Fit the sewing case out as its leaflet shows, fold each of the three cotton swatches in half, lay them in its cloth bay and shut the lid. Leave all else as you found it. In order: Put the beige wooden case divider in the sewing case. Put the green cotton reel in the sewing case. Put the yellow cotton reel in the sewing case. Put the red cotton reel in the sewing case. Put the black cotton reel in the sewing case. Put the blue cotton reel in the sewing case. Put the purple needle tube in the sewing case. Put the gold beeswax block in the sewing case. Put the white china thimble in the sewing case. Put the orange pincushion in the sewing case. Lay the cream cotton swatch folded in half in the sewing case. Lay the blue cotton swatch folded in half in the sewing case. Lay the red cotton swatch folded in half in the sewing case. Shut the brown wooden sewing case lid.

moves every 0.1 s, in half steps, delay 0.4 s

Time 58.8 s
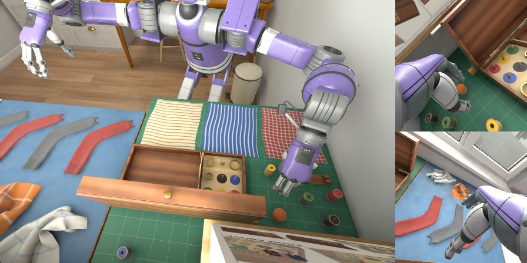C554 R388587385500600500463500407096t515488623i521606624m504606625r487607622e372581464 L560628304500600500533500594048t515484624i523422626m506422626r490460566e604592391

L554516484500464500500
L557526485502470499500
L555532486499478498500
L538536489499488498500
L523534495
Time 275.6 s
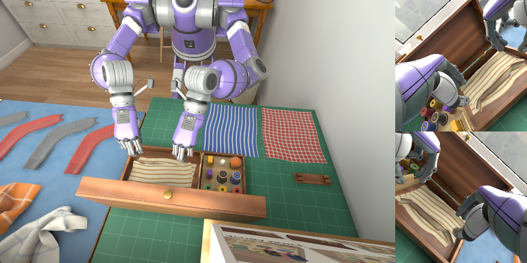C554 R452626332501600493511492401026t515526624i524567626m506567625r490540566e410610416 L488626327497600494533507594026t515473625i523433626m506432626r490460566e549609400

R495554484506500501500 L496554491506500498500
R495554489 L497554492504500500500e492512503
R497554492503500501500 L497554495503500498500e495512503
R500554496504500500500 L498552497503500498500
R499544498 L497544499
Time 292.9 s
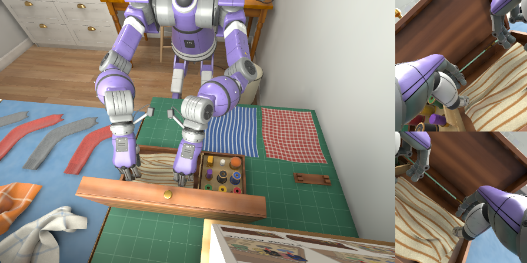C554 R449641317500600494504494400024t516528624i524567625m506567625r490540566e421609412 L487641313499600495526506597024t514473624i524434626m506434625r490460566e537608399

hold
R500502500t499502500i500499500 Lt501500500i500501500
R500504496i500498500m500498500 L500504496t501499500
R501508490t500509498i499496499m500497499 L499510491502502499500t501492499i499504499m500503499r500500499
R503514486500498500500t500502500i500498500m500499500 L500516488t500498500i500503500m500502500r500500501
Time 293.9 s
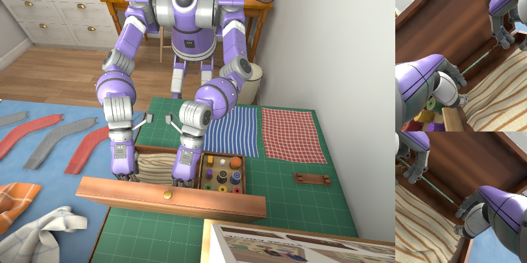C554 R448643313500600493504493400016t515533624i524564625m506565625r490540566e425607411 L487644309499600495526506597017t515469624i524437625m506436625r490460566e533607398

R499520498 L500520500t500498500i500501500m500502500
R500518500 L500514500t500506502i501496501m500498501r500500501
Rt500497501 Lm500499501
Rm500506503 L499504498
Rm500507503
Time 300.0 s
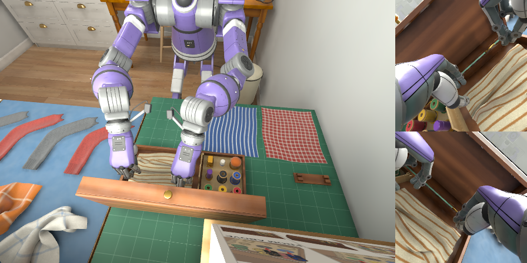C554 R450636315501600493509493401005t515537623i525555627m504558626r490541564e422605411 L487640312500600499531501595026t515473625i524433626m506432626r490460566e535604398

R502528496t500500501m501499500 L500522496
R503528498501500502500t500501501i499500500 L502522496
R502530496501500502500 L501522497502500499500
R501528497503500501500m500500499 L499520498503500498500
R500526500507500500500t500501500m501499499 L499518498506500498500
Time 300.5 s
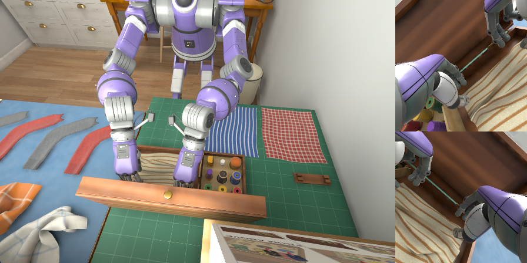C554 R451643314501600495506495400027t515526623i525567626m505568626r490541566e425607411 L488646310499600497528503596024t515473624i524434625m506434626r490460566e534607398

R500520500509500499500 L499514498508500497500
R501514497510500501500i500499500 L500512500508500497500
R502508499508500502500
R500508500m500503501 L502508499
L502508499502500499500m501499500
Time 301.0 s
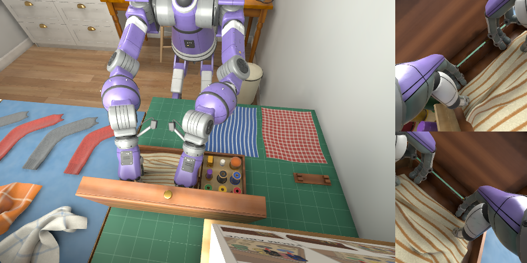C554 R451650313500600499506499400024t515527624i524567626m506565625r490541566e429607410 L488651310500600501528499596024t515473624i524434625m506434626r490460567e530606398

Rm500504501
Rm500505501
Ri499500499 Lm500499500
Rt500505500i500494500m500497501 Lt500494500i500505500m500505500
R498504501 L501508502
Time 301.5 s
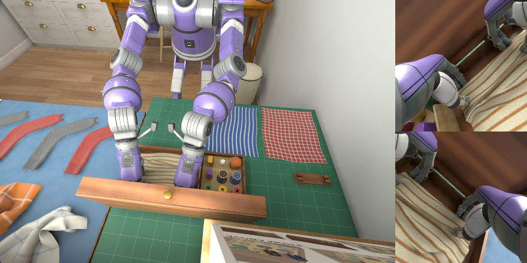C554 R451651314500600502506502400023t515527624i524566626m506564625r490541566e432604409 L488651310501600503528497596024t515473624i524434625m507434625r490460567e528605398

R498504504 L503508505i500506500m500505500
R500504507i499498499m500498499 L503508508t500496499i500503499m499502499r500500499
R500504507t501506498i499496498m500496498r500500498 L504508507t501492498i499505499m499504499r500500497
R499504506t501511497i499494498m500495498r500500497 L504508507t501489497i499507498m499506498
R498502504m500495498 L503506505m500505498r500500497
Rr500500497 Lr500500497
Ri500498500r500500497 L501504502t500499500i500501500m500501500r500500497
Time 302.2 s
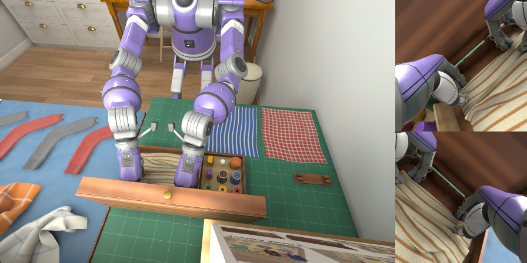C554 R451651314500600502506502400013t515532624i524561625m506560625r490541566e430606409 L488651310501600503528497596013t515467624i524438625m506439625r490460566e530606398

Rt499500500i500499500m500499500 Lt500502501m500499501r500500497
Rt500498501m500500501r500500497 Lt500503501i500500501r500500497
Rt500497501i500501500 Lt500503501r500499498
Rt500497501m500501501r500501498 Lt499503501r500499500
Rt500497501i500501501r500501501 Lr500499502
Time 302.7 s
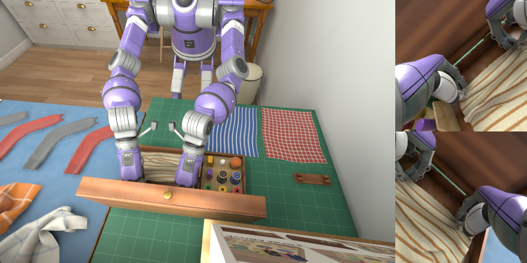C554 R451651315500600503506503400000t516541622i523556624m507556623r490541561e430606410 L488651311501600503528497596000t516458622i523443624m506444624r490460561e531606398

L501504502r500500503
R500494500t499493501i501506501m500505501r500500503 L501498502t500504501i501496500m500497501r500501503
R500486500t499485501i501514501m500514501r500499504 L501490502t500509501i501492500m500492501r500501504
R499478503t500481501i500518501m500519501r500499505 L501478502t500513501i500489500m500489501r500501504
R500472507t500485500i500515500m500516500r500499504 L502470506498500501500m500491500
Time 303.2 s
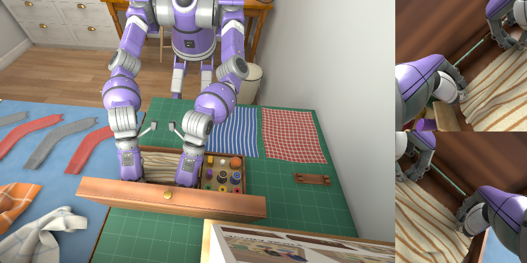C554 R451651315500600503506503400003t516538623i523556625m507557624r490542559e430606410 L488651311501600503528497596004t515462623i523443625m506443624r490459560e531606398

R499472513497500499500t500491500 L501472513496500500500t500506500i500495500r500500502
R499476520494500499500 L505478523496500500500
R497484525 L506484527497500502500
R497486528 L506486527
R499492527500500500500 L506492527
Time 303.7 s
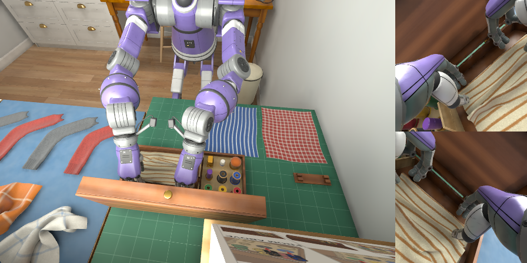C554 R451646316500600503506503400042t515519624i524575626m507576625r490540565e426606410 L488646312501600502528498596027t515474625i523432625m506432625r490460565e534607398

R499494524 L505494526
R499498520 L504498521
R500498514e483502506 L503498515
R500500507 L500498507
R499500503
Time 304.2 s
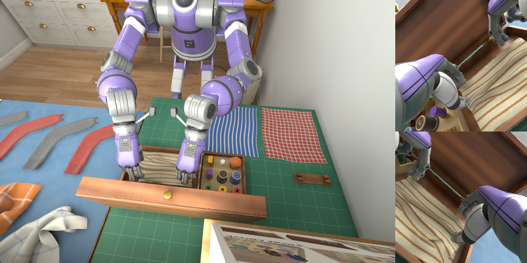C554 R451642322500600499506499400046t515516624i524577625m507578625r490540566e418611414 L490642319500600500528500596029t515475624i524431625m506431625r490460566e543611400

L500500500
hold
hold
R502502499500498500500 L498504501
R504506500 L494508502500502500500
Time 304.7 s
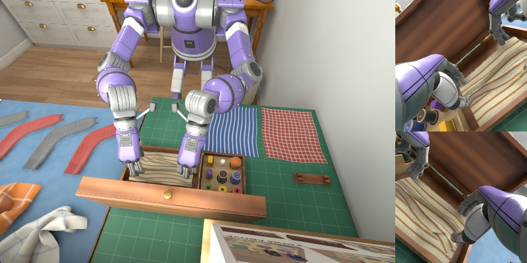C554 R450642325500600500506500400046t515516624i524577625m507578625r490540566e416612414 L490642321500600500528500596029t515475624i524431625m506431625r490460566e545612400

R506512498497496499500 L489514502498504501500
R508514497497496499500 L488518500497504499500
R506514498498496501500 L488520500497504499500
R506516498 L490520499e498502501
R505516497 L492518495500502500500
R506516494 L492514488
R504516495 L492512484
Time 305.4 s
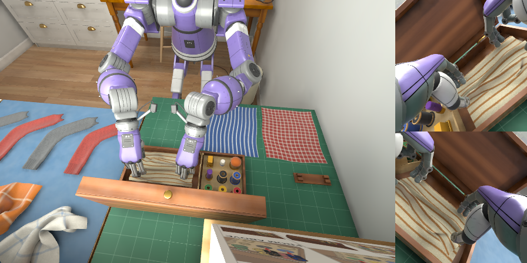C554 R452644325500600499509499400046t515516624i524577625m507578625r490540566e416613415 L488645322500600499530501595029t515475624i524431625m506431625r490460566e544614401

R501516497 L492508481
R499514498 L496508483
R500514500 L496508486
R501512502 L499510491
R500508500 L500508496
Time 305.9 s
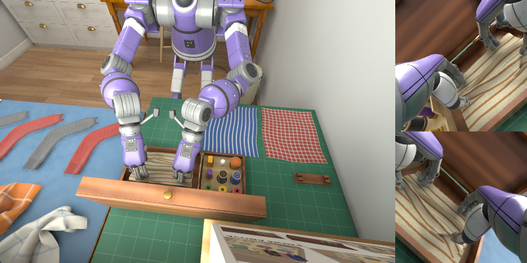C554 R453648324500600499510499400046t515516624i524577625m507578625r490540566e418614415 L486649319500600499532501595029t515475624i524431625m506431625r490460566e540613400

hold
hold
R500504500 L500498500
L500490500m501499501
hold
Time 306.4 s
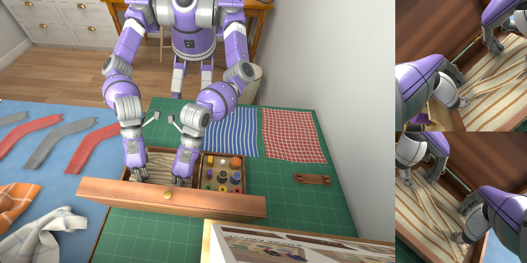C554 R453651324500600498510498400046t515516624i524577625m507578625r490540566e418615415 L485650317500600499532501595030t515476625i524431625m506431625r490460566e538612400

Rt501501500
hold
L500500500m499501499
Lt500497500i500502500m499504499
L501498497t500495500i500504501m500505500
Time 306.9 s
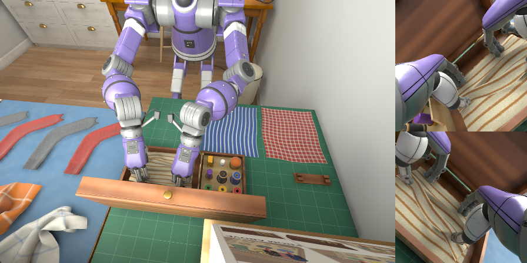C554 R453651324500600499510499400046t515516624i524577625m507578625r490540566e418615415 L485649317500600499532501595030t515476625i524431625m507430626r490460566e538612400

L498496494i500504500
Rt501501501 L497498492i500501500m500501500
L497502492t501489497i499505498m500505498r500500498
L500508496t500499500i500501500m500501500r500500499
L499512498r500500501
L500512500t499505501r500500501
L500510500
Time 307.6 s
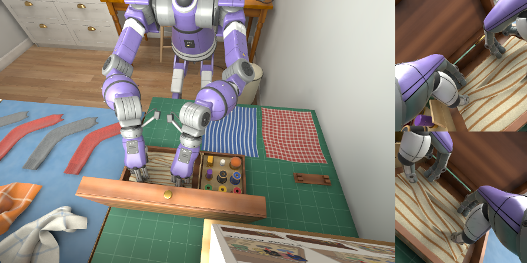C554 R453651324500600499510499400046t515516625i524577625m507578625r490540566e418615415 L485649316500600499532501595019t515469624i524435625m506436625r490460566e537611399

Rt501501499
Lm500499500
Rt501500499 Lt500503501
Lm500498500
Rt501497500i500503500m500502500 Lt500506501i500497500m499495500
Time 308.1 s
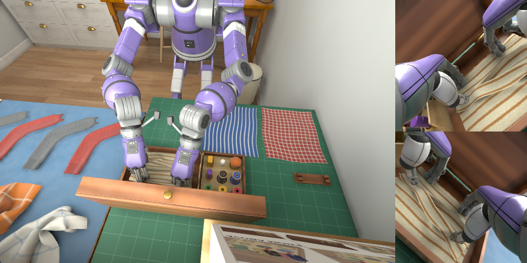C554 R453651324500600499510499400046t515517625i524577625m507578625r490540566e418615415 L485650315500600499532501595018t515469624i524436625m507437625r490460566e536611400

R499504503t501495500i500505500m500504500 L501504502t501513500i500492500m499489500
Rt501494500m500505500 L503506505t501521500i500487500m499482500
R499504506m500503500 L504506507t501522500i500489500m500481500
R499502506t501495501 L504506507t500520500i500490500m500485500
Rt500496501m499501500 L504506507t500515499i500492500m501499500
Rt500496501 L504506507i500498500m501505500
L504504507t500489500i500505500m500503500r500500499
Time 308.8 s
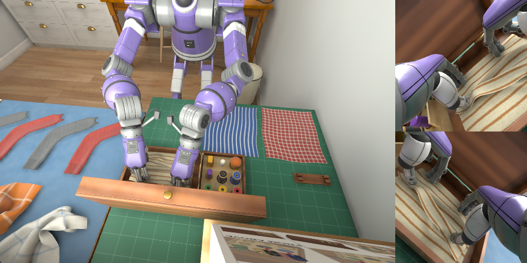C554 R453651324500600498510498400053t516513624i524581625m507581625r490540566e418616415 L485650316500600498532502595038t516479624i524428625m506423625r490460566e537612400

L503504508t500474498i499511499m500506499r500500497
R498504501t499499500 L502504506t499497501i500501500m500503501r500500501
Rt499503500i500498500m500498500 L503504505t499501501m500502501r500500501
Rt500511499i499495500m500495499r500500498 Lt500498500i500505500m500505500r500500501
R500504500t500518498i499491500m500492499r500500497 Lt501486498i499511499m500508498r500500497
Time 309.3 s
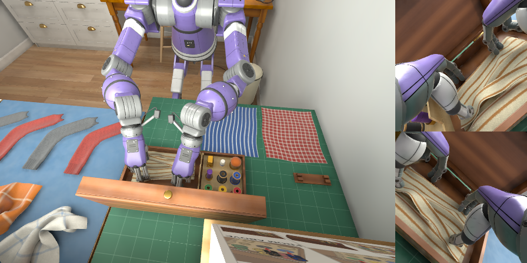C554 R453651325500600499510499400057t516510625i524582625m506582625r490540566e417616416 L486650318500600499532501595053t516489624i524423625m506419625r490460566e539613400

Rt500515498i499492499m500493499 Lt500490499i499509499m500506499
Rt500508499i500494499m500494500r500500497 L500504500t500495500i500505500m500503500r500500497
Ri500496500m500496500r500500497 Lm500501501r500500497
Lt500501500
R499498498t500510498i500493499m500493499r500501497 L500500500t500491498i500507499m500507499r500499497
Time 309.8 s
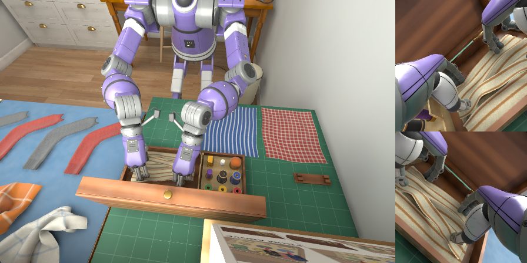C554 R453651325500600499510499400039t516522624i523575625m506576624r490540564e417616416 L486651319500600499532501595030t516475623i523432625m506428624r490460564e540614400

R500492500t502523494i499487497m500487497 L500494500t502479493i499513496m499512496
R500484500t503529489i499483495m500484495r500501498 L500484500t502475491i498514495m499514495r500499498
R500476500t502523490i499486496m500486495r500501498 L500474500t502485495i499509497m500509497r500499498
R500472500t498481506i501509503m501507504r500499506 L501472502t500498500i500504500m500502501r500499498
R498474501r500499506 L503472505t500503502i500503501m500498503r500499498
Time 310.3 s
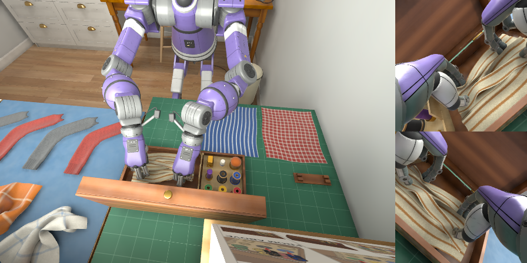C554 R453651325500600499510499400022t516530622i523567624m506568624r490541559e417616416 L486651319500600499532501595018t516469622i523438624m506433624r490459560e540614400

R498474501502500499500 L505474508t499505503i500502501r500499498
R498480501m500504501r500500504 L504480509502500499500t499506503m500498502
R498490501 Lr500500501
Lt500503502i500500501r500501502
Lt500506502i501492501m501498501r500502506
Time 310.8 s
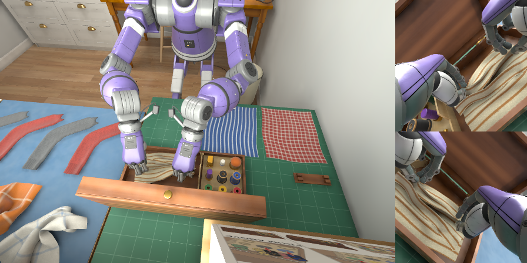C554 R452645325500600499510499400019t515531623i523566625m507565625r490540563e417613415 L487644319500600499532501595001t516459620i523445624m506441623r490458557e542611400

R500500500 L500500500t500510501i501487501m501493501r500501505
Lr500501506
Lr500501505
hold
R503502501t500504500i500496500m500497500 Lt500499500i500502500m500501500
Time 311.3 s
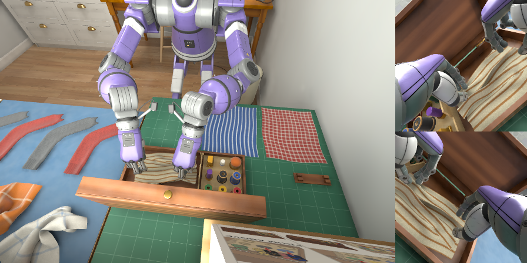C554 R452642325500600499510499400026t515526624i523567625m506567625r490540566e416613415 L487642320500600499532500595011t515466624i523442625m506439625r490459560e542611400

R507502503500498500500t500506499i500498499m500497499r500500499 L506502501500502500500
R513504506t500501500i500499500m500499500 L509504503
R519508507500496500500t500502500i500499500m500498500 L513508506500504500500
R520514509500496500500t501511497i499494499m500494498r500500498 L514512507
R517518508500496500500t500500501i500498500m500499500r500500501 L512514507498504501500
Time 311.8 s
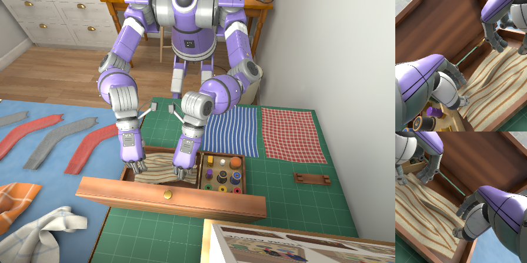C554 R453643325500600499510499400023t515528624i523566625m506566625r490540566e417613415 L487642320500600499532500595024t515473624i524434625m507433625r490460566e542611400

R513520506t500507498i500497499m500496499r500500499 L508516505
R509524503t499494502i501502501m500503502r500500501 L504518502
R505524504m500502501 L503518501
R501520502r500500501 L500514500
R500512500i500501500 L500508500
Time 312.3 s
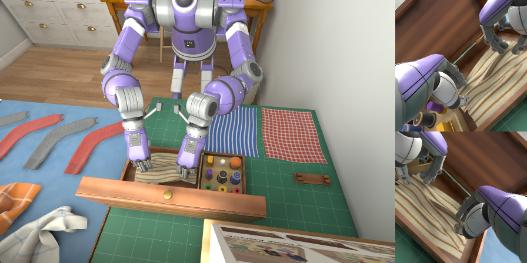C554 R457646327500600499513499401012t516534623i523562625m507562624r490540565e418616415 L490645322500600499535501594023t515472624i524435625m507434625r490460566e546614401

L500504500
R500502500
hold
hold
hold
